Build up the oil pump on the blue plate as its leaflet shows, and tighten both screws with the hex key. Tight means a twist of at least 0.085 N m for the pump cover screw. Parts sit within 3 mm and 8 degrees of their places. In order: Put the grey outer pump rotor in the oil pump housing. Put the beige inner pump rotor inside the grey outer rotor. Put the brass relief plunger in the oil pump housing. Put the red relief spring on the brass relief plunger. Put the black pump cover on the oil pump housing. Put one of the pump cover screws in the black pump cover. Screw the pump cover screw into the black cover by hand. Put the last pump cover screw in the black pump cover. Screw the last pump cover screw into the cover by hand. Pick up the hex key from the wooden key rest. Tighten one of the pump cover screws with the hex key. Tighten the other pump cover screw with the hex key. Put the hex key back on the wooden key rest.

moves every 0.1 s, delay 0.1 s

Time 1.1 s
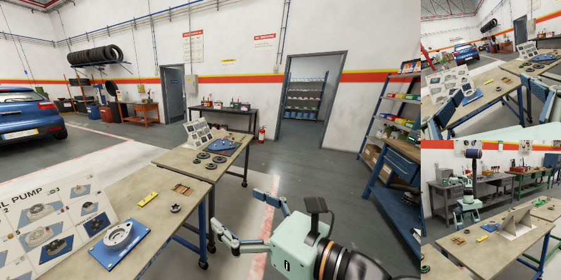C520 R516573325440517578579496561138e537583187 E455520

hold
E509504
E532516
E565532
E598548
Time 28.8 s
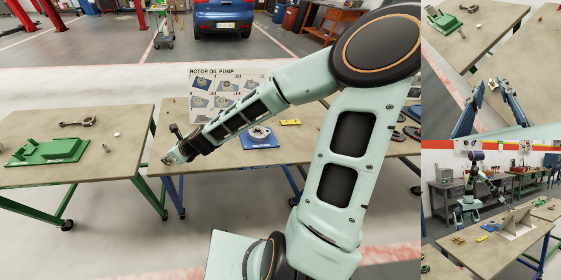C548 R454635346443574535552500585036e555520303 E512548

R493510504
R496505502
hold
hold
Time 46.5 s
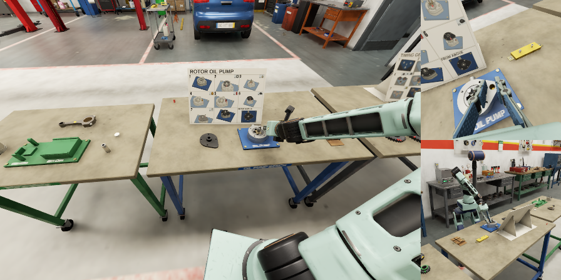C548 R574633386510567573599499487023e594525276 E512548

R500489499
R497479497500498500500
R493471494499496500509
R483471485498496501500
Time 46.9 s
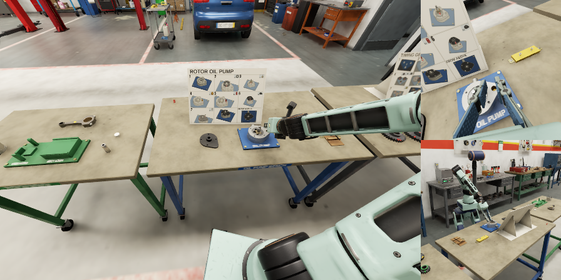C548 R573624384508568573599499490024e585517271 E512548

R472475477497495501500
R470485474497495500500
R473493477498496500500
R481498483499497501500
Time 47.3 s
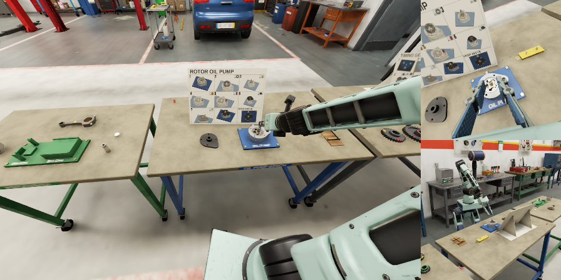C548 R563617376503570571600500496032e572508263 E512548

R489499490
R494500495
hold
hold
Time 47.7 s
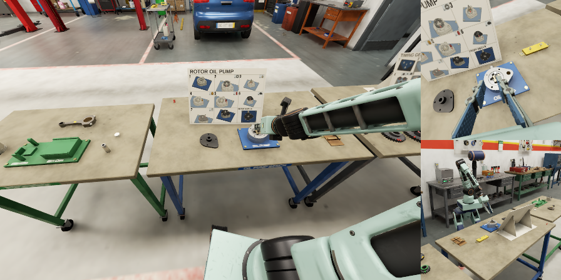C548 R558616372502570571600500497032e568506259 E512548

hold
B504502500
B515507500
B529514500
B540519500
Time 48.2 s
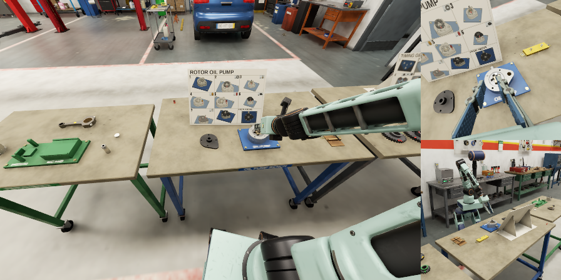C548 R558616372501570571600501498032e568506262 E512548

B543521500
B538518500
B526512499
R501499499
